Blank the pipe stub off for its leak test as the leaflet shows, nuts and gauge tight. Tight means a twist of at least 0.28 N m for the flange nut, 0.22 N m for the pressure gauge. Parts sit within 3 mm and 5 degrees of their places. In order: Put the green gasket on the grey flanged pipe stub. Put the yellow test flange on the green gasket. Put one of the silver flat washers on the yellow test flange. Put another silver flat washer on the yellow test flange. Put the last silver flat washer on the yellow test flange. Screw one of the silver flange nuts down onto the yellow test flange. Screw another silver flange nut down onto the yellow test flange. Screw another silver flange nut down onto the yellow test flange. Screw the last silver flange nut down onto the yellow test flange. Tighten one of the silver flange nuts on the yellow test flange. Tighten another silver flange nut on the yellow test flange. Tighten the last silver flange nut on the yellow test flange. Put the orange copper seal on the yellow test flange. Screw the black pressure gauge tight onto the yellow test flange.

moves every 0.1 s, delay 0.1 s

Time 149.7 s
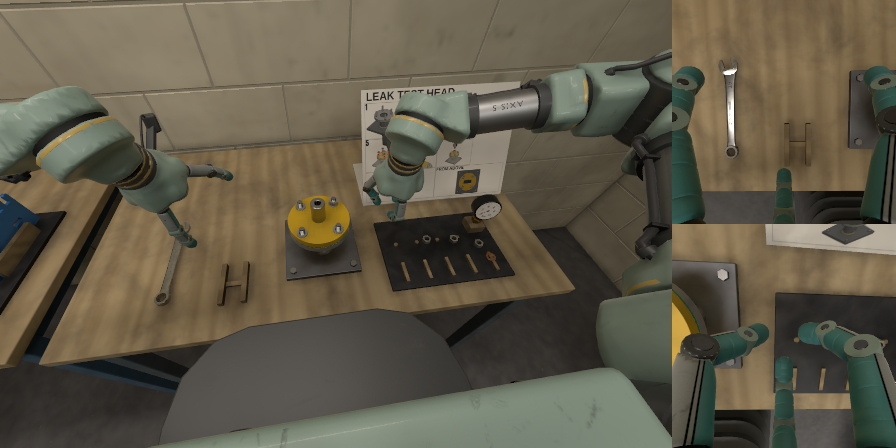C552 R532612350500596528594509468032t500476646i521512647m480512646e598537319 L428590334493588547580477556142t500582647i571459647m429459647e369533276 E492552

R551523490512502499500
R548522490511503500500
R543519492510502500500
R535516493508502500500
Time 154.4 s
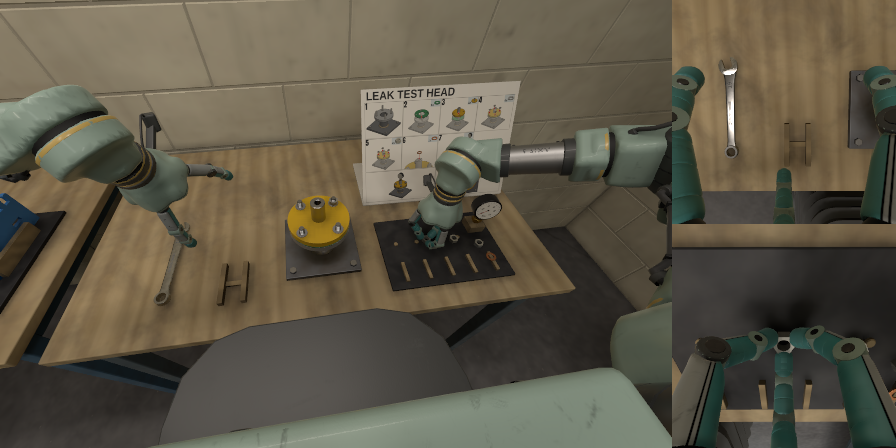C552 R555636346500600500593500463014t500485646i513507646m487507646e610549312 L428590334493588547580477556142t500582647i571459647m429459647e369533276 E492552

R498483499
R490474497503503500500
R481471495506507500500
R471469493511510501500
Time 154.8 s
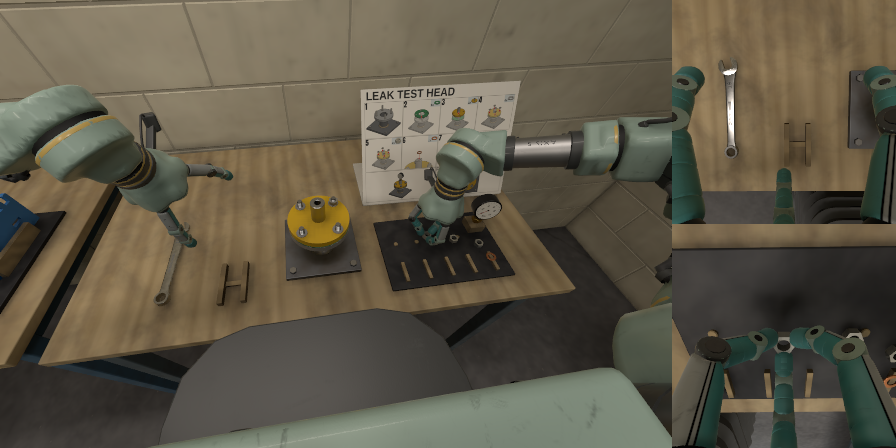C552 R552629346500600503592501460014t500485646i513507646m487507646e610546312 L428590334493588547580477556142t500582647i571459647m429459647e369533276 E492552

R464470491514512503500
R461471490516513505500
R461472490516513506500
R460472490515513508500
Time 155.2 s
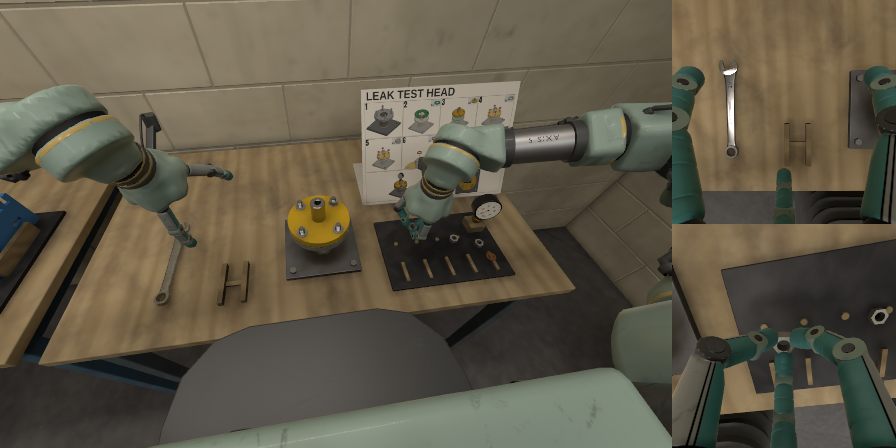C552 R539619343497597522584514447014t500485646i513507646m487507646e607543314 L428590334493588547580477556142t500582647i571459647m429459647e369533276 E492552

R458471490514513510500
R455468490511514512500
R452466490507515513500
R450464490501515512500t500510496i487491493e463487520
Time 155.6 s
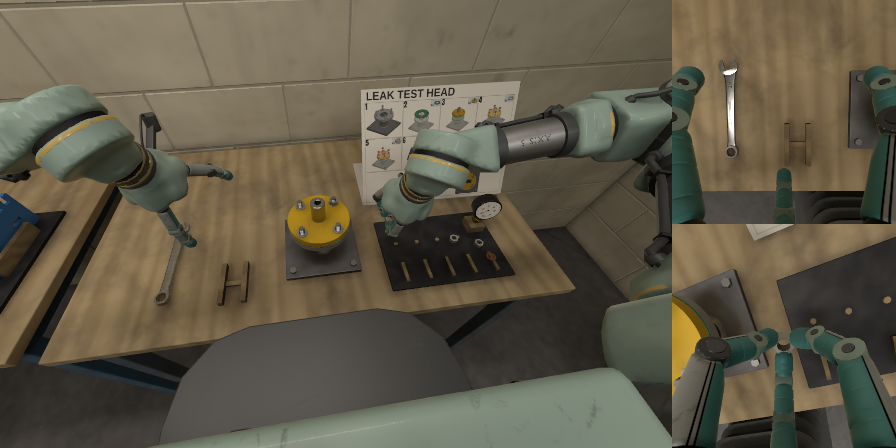C552 R523608340489592537570533437014t500485646i513507646m487507646e598540320 L428590334493588547580477556142t500582647i571459647m429459647e369533276 E492552

R450465490495515511500e460485519
R451468491490515508500
R453474492486515505500
R455481493484514502500
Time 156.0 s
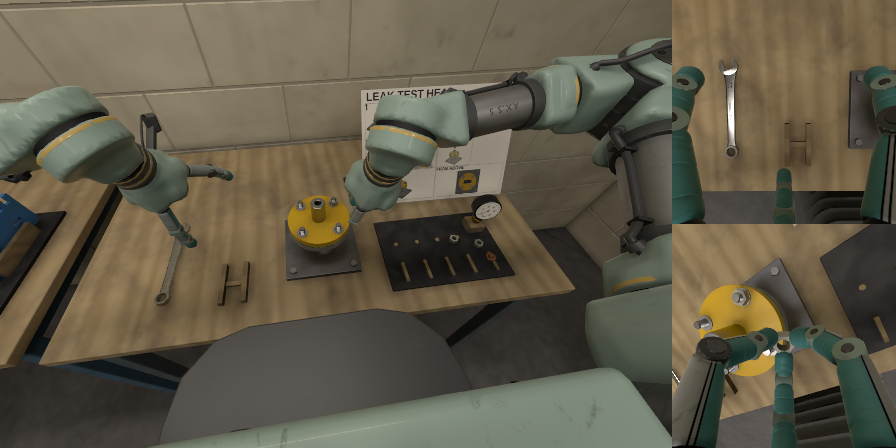C552 R505597337486594531553533422014t500485646i513507647m487507646e582535327 L428590334493588547580477556142t500582647i571459647m429459647e369533276 E492552

R458487493483513499500
R460493493483513497500
R461496493484513495500
R462500493486513494500
